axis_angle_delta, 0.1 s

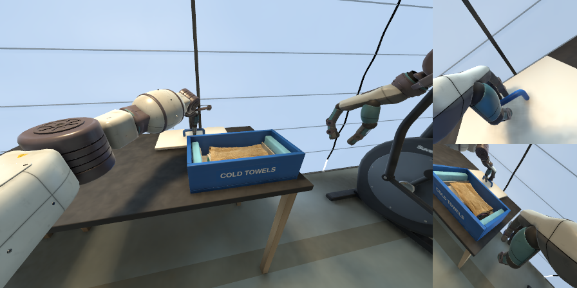R 615 -517 201, -1 -1 -100, 96 29 -1, 29, tips 21 33 153, 30 83 155, 6 83 155. L 1097 -47 62, 12 0 -99, -99 1 -12, 31, tips 21 -33 153, 30 -84 155, 6 -85 154. Base. Head -11 29. Camera 275 -18 408, 86 -17 -48, -20 -98 0

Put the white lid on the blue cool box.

right gripper: 3.0; thumb: 0.0 0.0 0.0; index: 0.0 0.0 0.0; middle: 0.0 0.0 0.0
left position: 0.0 0.0 0.0; gripper: 2.4; thumb: 0.0 -0.1 0.0; index: 0.0 0.2 0.0; middle: 0.0 0.2 0.0
base: 0.0 0.0 0.0
head: -0.1 0.0
